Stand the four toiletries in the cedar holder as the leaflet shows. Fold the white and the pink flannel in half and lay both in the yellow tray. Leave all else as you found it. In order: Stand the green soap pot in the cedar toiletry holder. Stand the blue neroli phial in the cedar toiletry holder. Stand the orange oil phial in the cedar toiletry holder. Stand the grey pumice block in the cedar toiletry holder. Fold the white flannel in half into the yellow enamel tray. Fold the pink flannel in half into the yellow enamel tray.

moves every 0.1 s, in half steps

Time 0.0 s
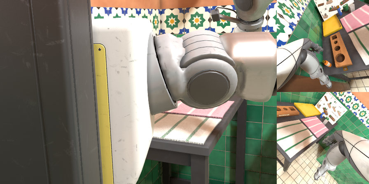C513 R567539467500600500516500599104t509490633i525612635m507613635r489613631e621517384 L456545510500600500484500401104t509510633i525388635m506387635r489387631e363509485

R499498497 L498498499
L496500498
Re501500503 Le500500500
R496500498
Re500492500 Le499496502
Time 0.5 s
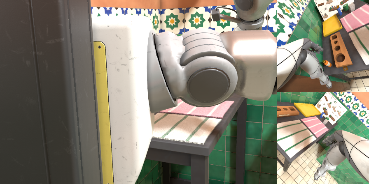C513 R567539467500600500516500599104t509490633i525612635m507613635r489613631e621517384 L456545510500600500484500401104t509510633i525388635m506387635r489387631e363508485

Re500490496 Le499496502
Re500486496 Le502490501
Re500488496 L499502497e502490501
Re500486496 Le497488501
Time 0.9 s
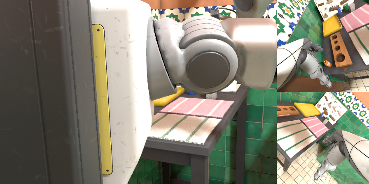C513 R566539467500600500516500599104t509490633i525612635m507613635r489613631e621515383 L456545510500600500484500401104t509510633i525388635m506387635r489387631e363506485

Re500484496 Le499488502
Re498486495 Le500492500
Re499484493 Le498490499
Re499482493 Le498488499
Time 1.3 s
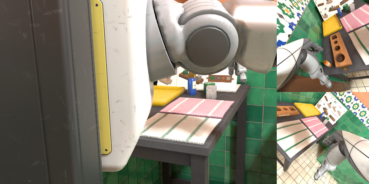C513 R567539467500600500516500599104t509490633i525612635m507613635r489613631e621511381 L456545510500600500484500401104t509510633i525388635m506387635r489387631e363504485

Re498484495 Le499490497
Re498484495 Le499488497
Re496482494 Le499486497
Re496484494 Le499488497
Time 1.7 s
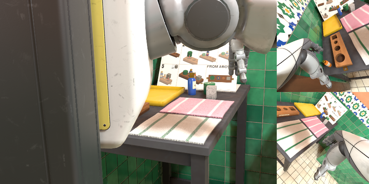C513 R567540467500600500516500599104t509490633i525612635m507613635r489613631e620507379 L456545510500600500484500401104t509510633i525388635m506387635r489387631e363501485

Re497486496 Le499490497
Re499490497 L496498498e499492497
R499496497e498492499 L496498498e499494497
Re497494501
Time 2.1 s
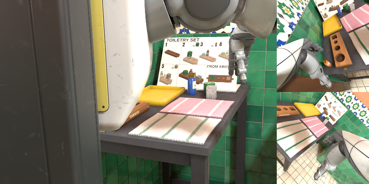C513 R567540467500600500516500599104t509490633i525612635m507613635r489613631e620504378 L456545510500600500484500401104t509510633i525388635m506387635r489387631e362499484

hold
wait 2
R498496499
hold
hold
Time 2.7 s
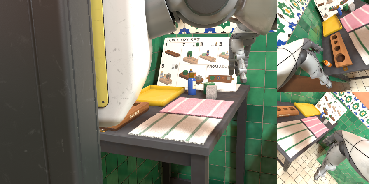C513 R567539467500600500516500599104t509490633i525612635m507613635r489613631e620504377 L456545510500600500484500401104t509510633i525388635m506387635r489387631e362499484

B500498501
B500493506
B500484512
B500475520
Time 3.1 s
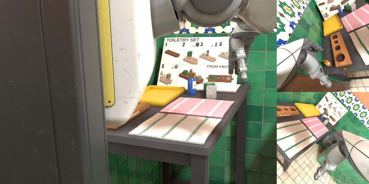C513 R568539469500600500514500599104t509490633i525612635m507613635r489613631e623504380 L456545509500600500487500401104t509510633i525388635m506387635r489387631e363498482

B501466526
B501458533
B501450539
B501443544
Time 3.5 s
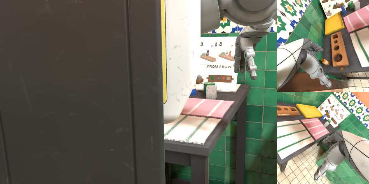C513 R576539476500600500504500600104t509490633i525612635m507613635r489613631e637504392 L461545505500600500496500400104t509510633i525388635m506387635r489387631e370498471

B502438548
B503434552
B503431555
B503428556
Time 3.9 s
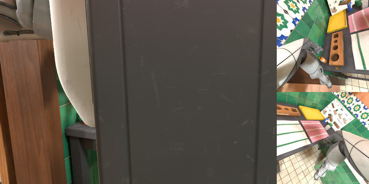C513 R585539488500600500491500600104t509490633i525612635m507613635r489613631e659504414 L467545501500600500509500400104t509510633i525388635m506387635r489387631e383498454

B503427556
B504427556
B503429556
B503433553
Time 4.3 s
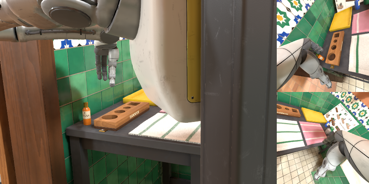C513 R595540505500600500473500596104t509490633i525612635m507613635r489613631e679504443 L477545498500600500527500404104t509510633i525388635m506387635r489387631e400498437

B502437550
B502441546
B502447541
B501454536
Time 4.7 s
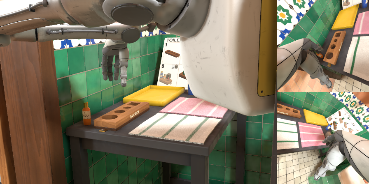C513 R599539517500600500462500593104t509490633i525612635m507613635r489613631e691504469 L483545496500600500538500407104t509510633i525388635m506387635r489387631e416498426

B501462530
B500471523
B500480516
L497498496 B500489509
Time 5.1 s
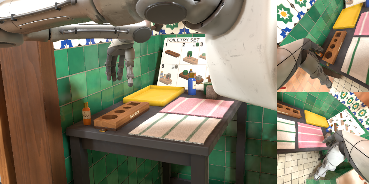C513 R602539525500600500455500590104t509490633i525612635m507613635r489613631e696504483 L487545496500600500545500410104t509510633i525388635m506387635r489387631e424498420

B501494505
B501492506
B502484512
B503474520
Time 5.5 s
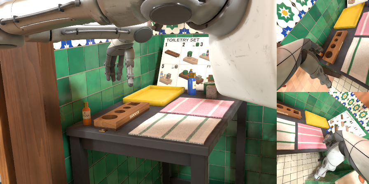C513 R601539528500600500453500588104t509490633i525612635m507613635r489613631e698504487 L487545495500600500547500412104t509510633i525388635m506387635r489387631e427498420

B504465527
B505457533
B506450539
B508444544
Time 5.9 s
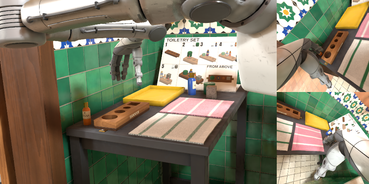C513 R602539540500600500445500583104t509490633i525612635m507613635r489613631e702504508 L492545497500600500555500417104t509510633i525388635m506387635r489387631e439498416

B509439549
B510434552
B510431554
B511429556
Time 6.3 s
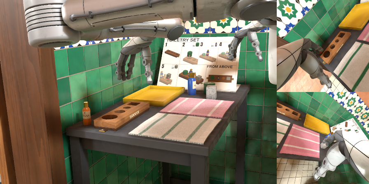C513 R601539559500600500433500574104t509490633i525612635m507613635r489613631e704504541 L499545500500600500567500426104t509510633i525388635m506387635r489387631e457498412

B511428557
B511428557
B510430555
B510433553
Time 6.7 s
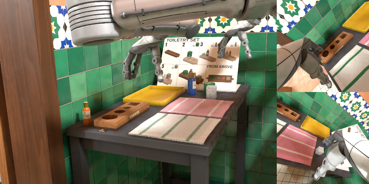C513 R597539579500600500422500562104t509490633i525612635m507613635r489613631e701504577 L505545505500600500578500438104t509510633i525388635m506387635r489387631e478498410

B509437549
B508442546
B507448541
B506455536
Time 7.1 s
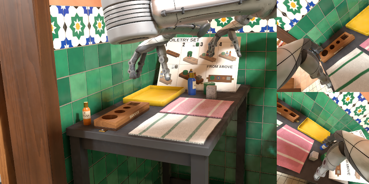C513 R591539594500600500415500552104t509490633i525612635m507613635r489613631e694504607 L509545509500600500585500448104t509510633i525388635m506387635r489387631e496498411

B505463529
B504471523
B502480516
B501489509
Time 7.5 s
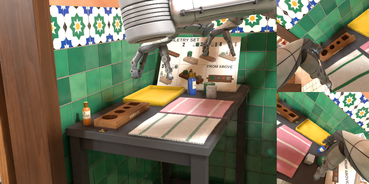C513 R587540601500600499412500547104t509490633i525612635m507613635r489613631e689504622 L511545511500600500588500453104t509510633i525388635m506387635r489387631e505498413

hold
hold
hold
hold
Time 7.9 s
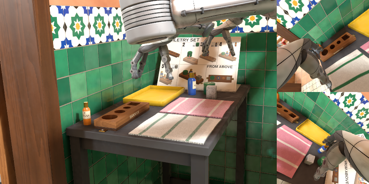C513 R587539601500600500412500547104t509490633i525612635m507613635r489613631e689504623 L511545510500600500588500453104t509510633i525388635m506387635r489387631e505498413

hold
hold
hold
hold
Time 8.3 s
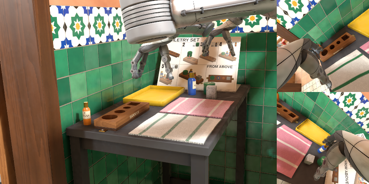C513 R587539601500600500412500547104t509490633i525612635m507613635r489613631e689504623 L511545511500600500588500453104t509510633i525388635m506387635r489387631e505498413

hold
Rr500498500
Rr499479500
Ri501500500r499445485
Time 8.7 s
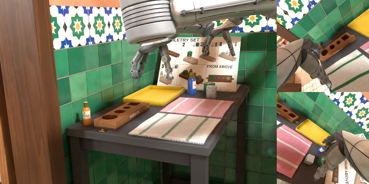C513 R587539601500600500412500547104t509490633i525612635m507613635r488597632e689504623 L511545510500600500588500453104t509510633i525388635m506387635r489387631e505498413

Rr500438458
Rr501459444
Rr502487459
Rr501499482
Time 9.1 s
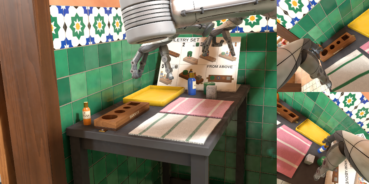C513 R587539601500600500412500547104t509490633i526612635m507613635r489543574e689504623 L511545510500600500588500453104t509510633i525388635m506387635r489387631e505498413

hold
R502500501t501504501i500498501m500498500 L500498496
R500514513t501507501i500494501m500495500 L494500481500502500500
R497532528500502500500t501509500i500491500m500492500 L485504463500504500500
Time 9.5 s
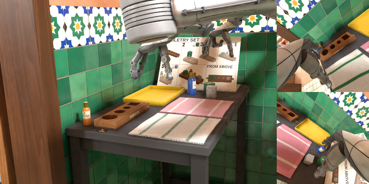C513 R587541603500600500412500547096t510496634i526606637m507609635r489543572e690504623 L510545508500600500588500453104t509510633i525388635m506387635r489387631e505498412

R495554545t502510500i500492499m500490500 L473508439500506500500
R493570562502504501500t502510500m500489500 L462510420500506500500
R493580571502504501500t501504500i500498499m500495500 L458512407500508500500
R492582572502506501500t501503500i500496500m500495500e505550485 L453512402500508500500e547468385
